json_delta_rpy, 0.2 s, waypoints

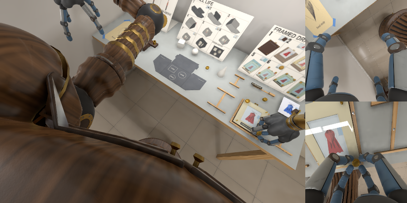R 483 -435 37, 0 0 -100, -93 -37 0, 29, tips 0 -24 179, 25 0 179, 0 25 179, -25 0 179. L 501 639 318, 0 0 -100, 0 -100 0, 195, tips 0 110 179, 110 0 179, 0 -110 179, -110 0 179. Base. Camera 91 27 733, 38 20 -90, 45 -89 0

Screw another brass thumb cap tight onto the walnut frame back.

{"right": {"position": {"x": 0.4, "y": 0.2, "z": 0.0}, "rotation": {"roll": 0.0, "pitch": 0.1, "yaw": -3.5}, "grip": 0.10, "thumb": {"thumb_x": 0.0, "thumb_y": 5.0, "thumb_z": 0.0}, "index": {"index_x": -6.0, "index_y": 0.0, "index_z": 0.0}, "middle": {"middle_x": 0.0, "middle_y": -6.0, "middle_z": 0.0}, "ring": {"ring_x": 6.0, "ring_y": 0.0, "ring_z": 0.0}}, "left": {"position": {"x": -0.1, "y": 0.0, "z": 0.0}, "rotation": {"roll": 0.0, "pitch": -0.1, "yaw": 0.0}}, "base": {"forward": 0.0, "left": -0.1, "turn_left": 0.0}}
